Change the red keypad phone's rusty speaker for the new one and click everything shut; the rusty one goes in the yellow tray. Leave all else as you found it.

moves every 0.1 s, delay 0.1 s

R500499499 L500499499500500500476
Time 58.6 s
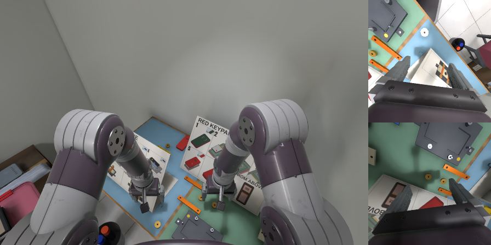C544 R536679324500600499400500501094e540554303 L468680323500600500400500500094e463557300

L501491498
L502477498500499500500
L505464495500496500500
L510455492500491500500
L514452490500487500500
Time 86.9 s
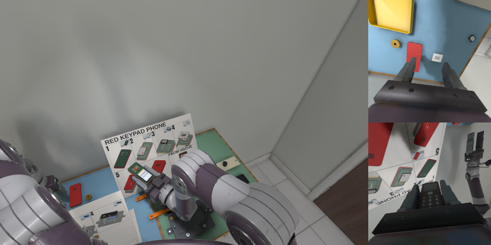C544 R458662343420501560440498420052e509593303 L368688330499600502411500454066e402579300

L542467507499493499500
L544469508499493499500
L546471508500493499500
L547473508500493499500
L548475508499492498500
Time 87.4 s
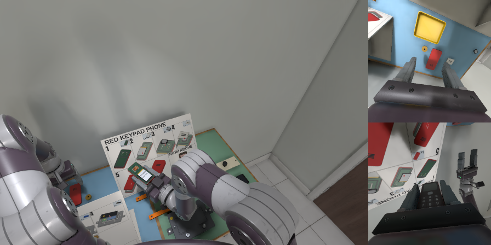C544 R458662343420501560440498420052e509593303 L391671334498600501418499443066e419562299

L549476508499492498500
L550478509500492499500
L550479509500492499500
L551480509500492498500
L551482509500492498500
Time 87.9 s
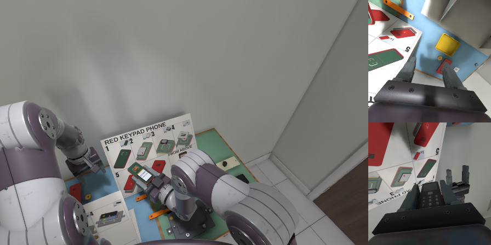C544 R457662343420501560440498420052e509593303 L417659339499600500428499431066e436551296

L552484509499492499500
L552485509500492499500
L550488509500492498500
L547494508500493498500
L538502506500495499500
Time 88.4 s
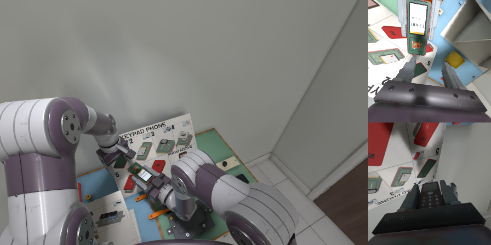C544 R457662344420501560440498420052e508593303 L444652344500600500439499421066e449547294

L528508505500497499500
L515514503
L505517500500500499494
L502512499
L501505499
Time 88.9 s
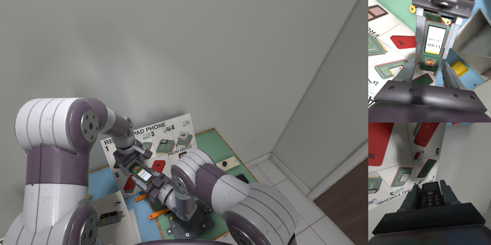C544 R457662343420501560440498420052e508593303 L453658346500600499442499419060e454550298

hold
hold
hold
L501500499500500500460
L501500499500500500460
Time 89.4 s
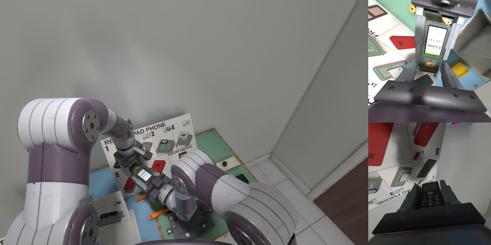C544 R457662343420501560440498420052e508593303 L453659346500600499442500419049e454550299

L501499499500500500490
L501499498500500500490
L501499498500500500490
hold
L501499499
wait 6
L501500498
hold
hold
R501498500501500500523
hold
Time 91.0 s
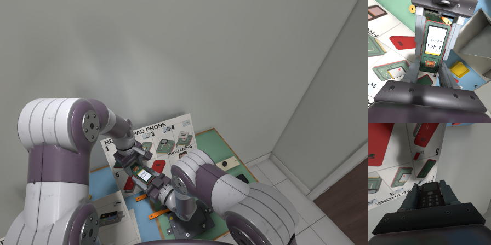C544 R457662343420501560440499420052e508593303 L453659346501600499442500419048e454550299

R501499499
hold
R502500498
R509499493
R517499487
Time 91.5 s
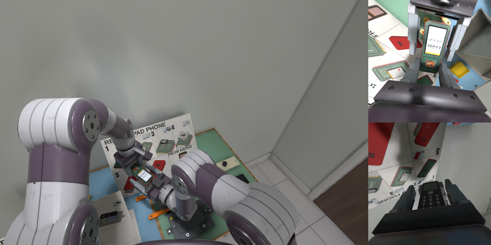C544 R458662343420501560440499420075e509593303 L453659345501600499442500419048e454550299

R524499482
R527500480 L500497500
R526500481 L492492504
R523499483 L481487507501502500500
R519499486 L467487503501506500500
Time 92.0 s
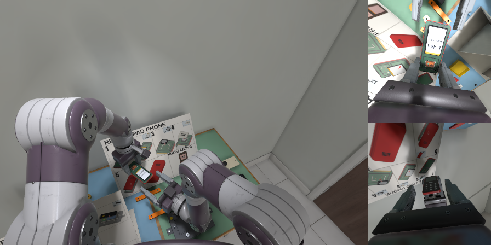C544 R470662334420501560440499420075e513592303 L451657347501600499441500419048e453550299

R514499489 L457491496500509501500
R508500494 L452497490500511501500
L451502488500512501500
L452509488500512501500
L454515490500512502500
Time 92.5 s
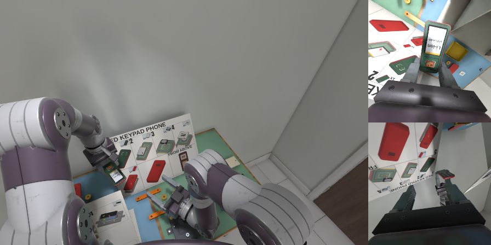C544 R475662330420501560440499420075e516594304 L427656345502600500427501432048e443550297

R501499499 L457521493500512502500
L460526496500512501500
L464531500500510501500
L468535506500509502500
L475539511500508502500
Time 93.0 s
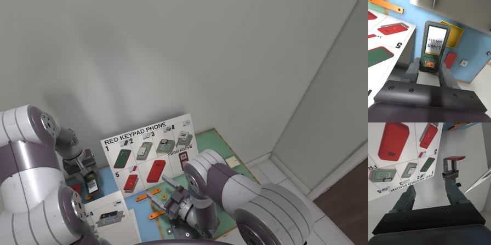C544 R476662330420501560440499420075e516594304 L404670344501600500414501448048e429559303

L482541515501507501500
L488542519501505501500
L492542522501503501500
L496539523
L499535522
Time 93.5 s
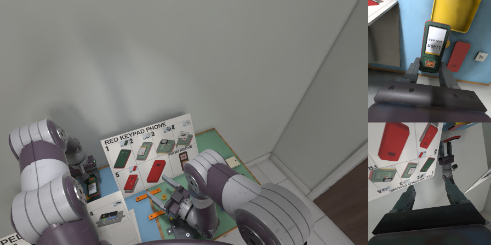C544 R476662330420501560440499420075e516594304 L396693354500600499410500457048e419579315

L501530519
L502523515
L502515509
L502509503
L501505500
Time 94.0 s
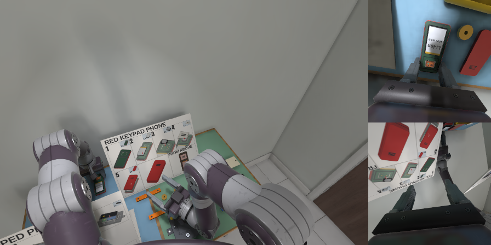C544 R476662330420501560440499420075e516594303 L396706362500600500410500457048e418595322

L501502499500500500510
hold
hold
hold
L501498499
L501493499
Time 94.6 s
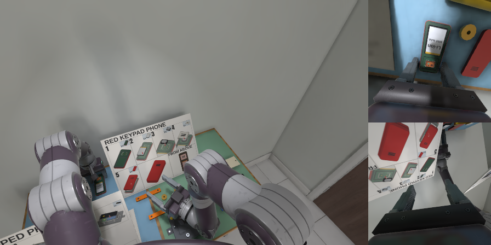C544 R476662330420501560440499420075e516594303 L396708362500600500410500457058e418597323

L502488498500500500473
L503491496
L503496495
hold
hold
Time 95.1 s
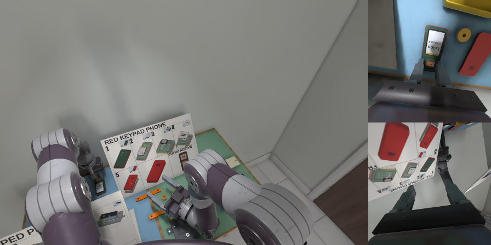C544 R476662330420501560440499420075e516594304 L397705361500600500410500457031e418593322

L500498499
L501498499
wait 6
L501498500
hold
hold
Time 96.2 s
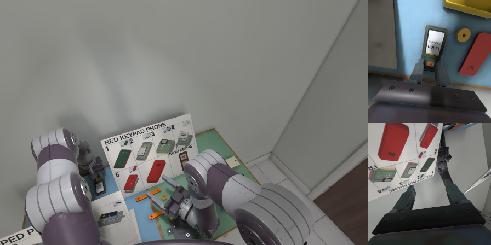C544 R476662330420501560440499420075e516594304 L397704361500600500410500457031e418593322

hold
L500500499
L500501499500500500497
L500502499
L501502499
hold
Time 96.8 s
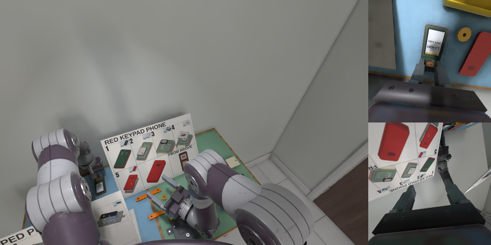C544 R476662330420501560440499420075e516594303 L396705361500600500410500457028e418594322

hold
L501499499501500500497
L501499499501500500496
hold
L501499499500500500497
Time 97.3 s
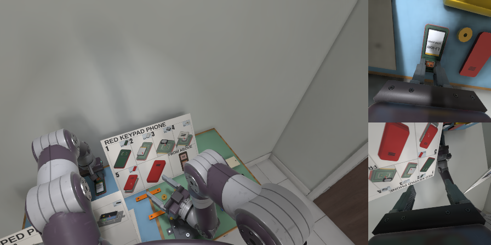C544 R476662330420501560440499420075e516594304 L396706361500600501410500457024e418594322

hold
L501498499500500500497
hold
hold
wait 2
L501494499
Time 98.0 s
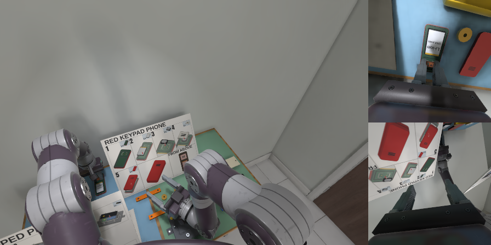C544 R476662330420501560440499420075e516594304 L396706361500600500410501457020e418594322

L501488498
L502482491
L504477481499500500500
L506476466498500499500
L508479454497500498500
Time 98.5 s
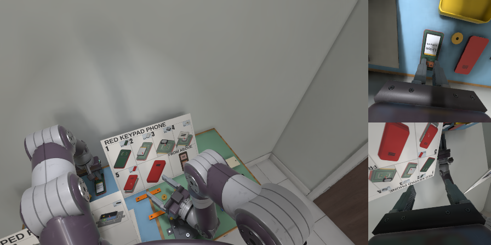C544 R476662330420501560440499420075e516594303 L397699357500600500410500457020e419587319

L510484448496500497500
L510490446496501497500
L509497448496501497500
L509503452496500498500
L507511464497500498500
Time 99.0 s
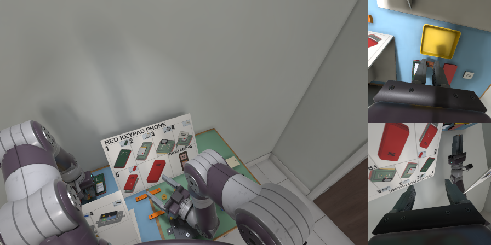C544 R476662330420501560440499420075e516594304 L401692331504600495409502458020e418573307

L505517477
L503514488
L501506496
hold
hold
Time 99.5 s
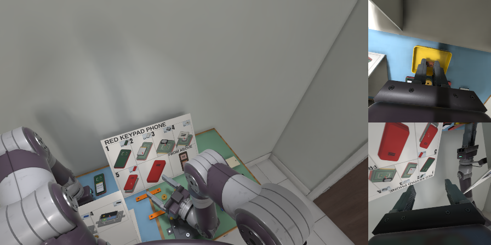C544 R476662330420501560440499420075e516594304 L403698320506600493410503457020e415576305

hold
L500507499
L499515499499501500500
L499516499
L500513500
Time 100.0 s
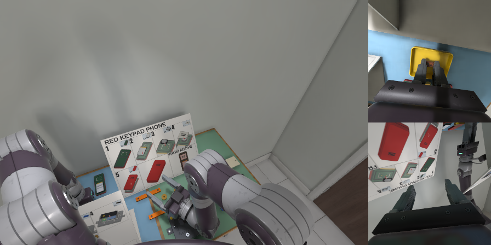C544 R476662330420501560440499420075e516594304 L402703320506599491409502458020e413579307

L501508499
L501502499501500500507
hold
L501499499
hold
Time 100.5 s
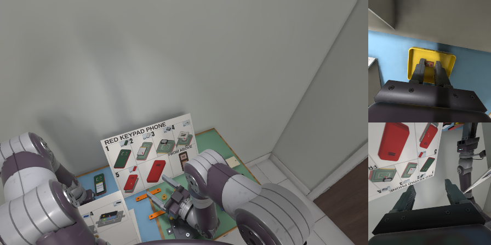C544 R476662330420501560440499420075e516594304 L402706320507599492409503458027e412582308

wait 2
L501486499
L500475498500500501514
L491476495500502501500
L481484491501504500500
L469489487501507500500
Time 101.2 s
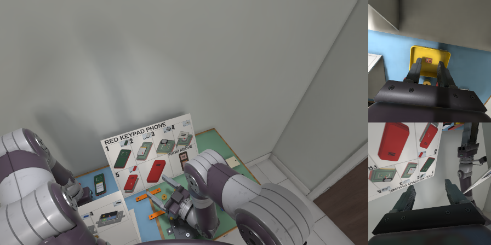C544 R476662330420501560440499420075e516594304 L400699319506600492409502459041e413576305

L461490484501511501500
L457491482502512502500
L457493481502512502500
L457495481502512502500
L456496481502513502500
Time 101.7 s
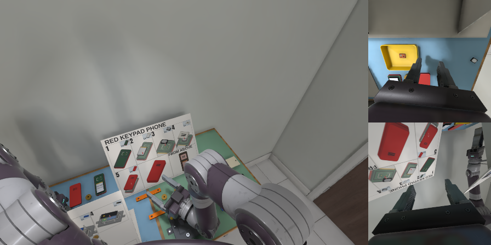C544 R476662330420501560440499420075e516594304 L380694311504600495403503477041e404575295

L456499481502513502500
L456502482502512502500
L460506483502511502500
L466510485501510502500
L475514489501507502500
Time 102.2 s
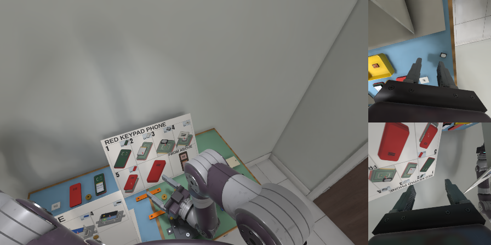C544 R476662330420501560440499420075e516594304 L356695302501600499400501500041e393581286

L485517493
L493513497
L499508499
L501504500
hold
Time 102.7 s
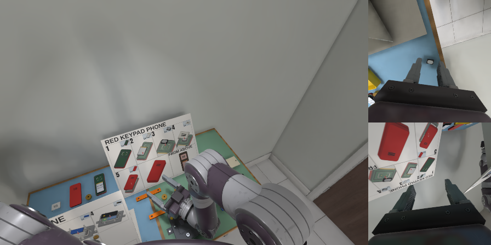C544 R476662330420501560440499420075e517594304 L348702299500600500400500506041e388590283

hold
L501499499
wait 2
L500504501500500500497
L499510502500500500496
L500510501
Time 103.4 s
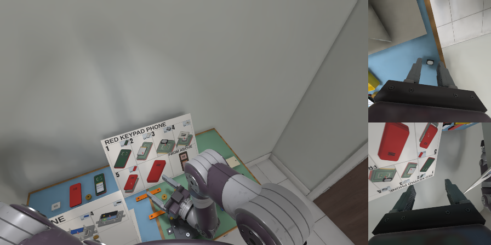C544 R476662330420501560440499420075e516594304 L348704300500600500400500506038e388591284

L500506500500500500497
hold
L501500499500500500497
hold
L501499499500500500497
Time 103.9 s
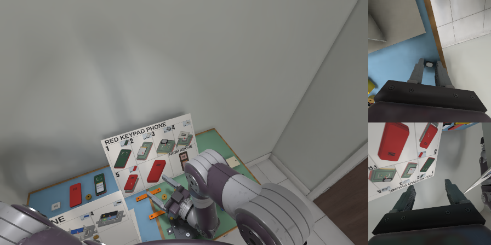C544 R476662330420501560440499420075e517594304 L348707300500600500400500506031e387594284

hold
L501499499500500501497
hold
L501498500500500500497
hold
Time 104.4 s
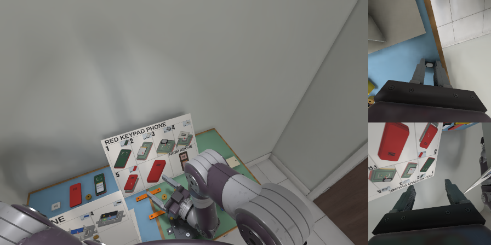C544 R476662330420501560440499420075e516594304 L348707300500600500400500506025e387594284

L501499499500500500497
hold
hold
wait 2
L501495500500500500497
L502490501
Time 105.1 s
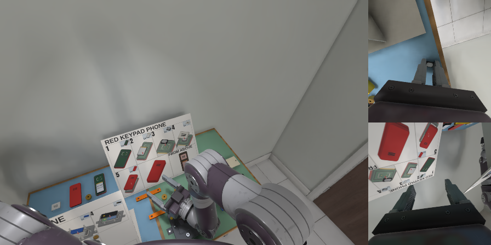C544 R476662330420501560440499420075e516594304 L348707300500600500400500506020e387594284

L508486508500498500500
L516484518500496500500
L524484529500494500500
L529486537500491500500
L532488541501490500500
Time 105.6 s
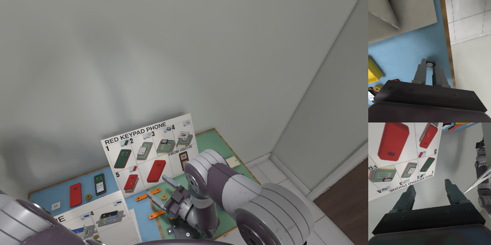C544 R476662330420501560440499420075e517594304 L354701308500600499400500501019e392587289

L533491542501490500500
L534493542501489499500
L533493542501489499500
L533494542501490499500
L534496542501490500500
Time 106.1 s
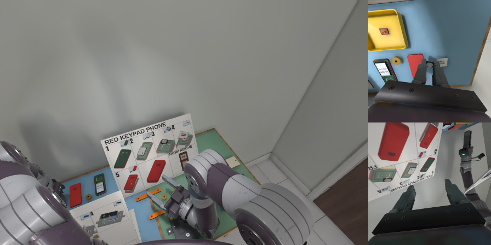C544 R476662330420501560440499420075e516594304 L371696330499600499402499481019e403583303

L534498542501489500500
L534500542501489499500
L532504539501490499500
L529507536501491500500
L522511528501494500500
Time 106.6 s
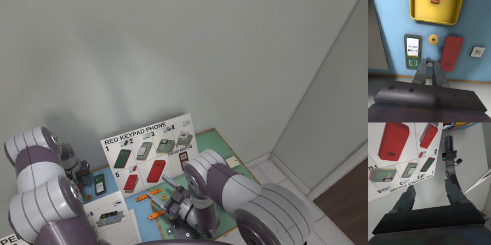C544 R476662330420501560440499420075e516594304 L389696352500600499407499462019e414585316

L516515519501497500500
L509513509
L503508502
L500503500
L501501499
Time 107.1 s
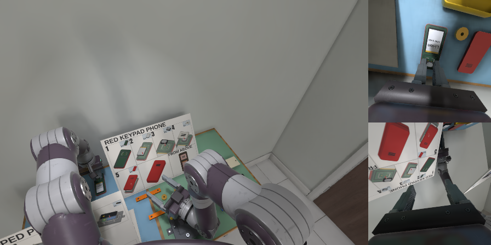C544 R476662330420501560440499420075e516594303 L396703361499600500410499457019e418592322

R501499499 L501500499
hold
hold
hold
L501501499
L501503498
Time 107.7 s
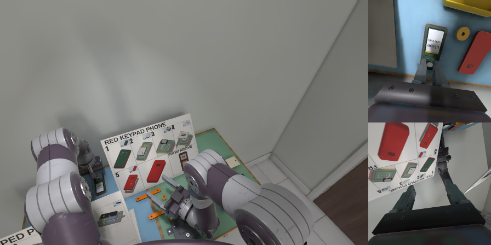C544 R476662330420501560440499420075e516594303 L396704361499600500410500457019e418593322

L501503498
L501502499
L501502499
L501501499500500500507
hold
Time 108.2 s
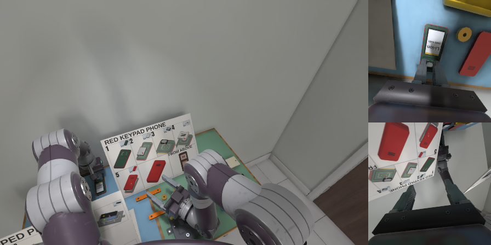C544 R476662330420501560440499420075e516594304 L396705361499600500410500457020e418594322

hold
hold
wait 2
L501493499
L500487498500500500528
L493484492
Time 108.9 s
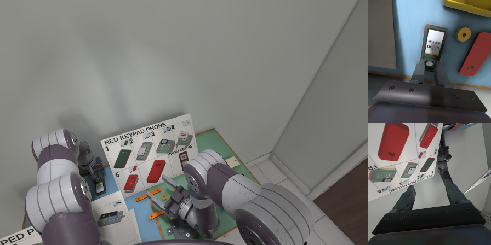C544 R476662330420501560440499420075e516594303 L396704361500600500410500457026e418594322

L485484485
L476485477
L469487471
L465489467
L464491467
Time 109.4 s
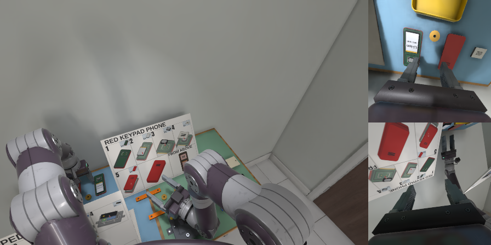C544 R476662330420501560440499420075e516594304 L384697350500600500410500457055e412587315

L464495466
L464498466
L467502469
L470506472
L478512479
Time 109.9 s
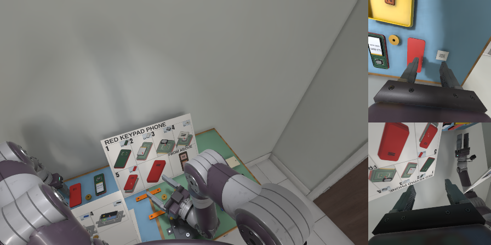C544 R476662330420501560440499420075e516594304 L364696334500600500410500457055e401586304

L487516487
L494514493
L499508498
hold
L501499499500501500500
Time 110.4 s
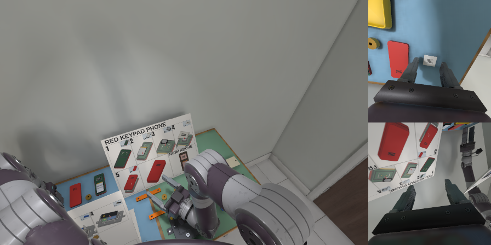C544 R476662330420501560440499420075e516594304 L359703329500600500410500457055e396593301

hold
hold
L501504498500499501497
L502509498500499501496
L502509498
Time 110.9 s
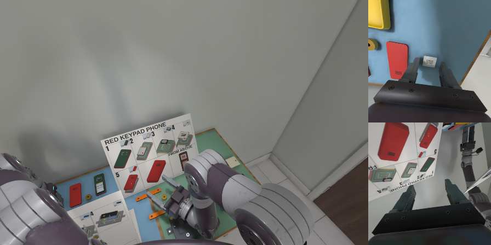C544 R476662330420501560440499420075e516594304 L359704329500600500410500457051e395593301

L501506499500500500497
L501503499
L501500499501500500497
hold
L501498499500500500497
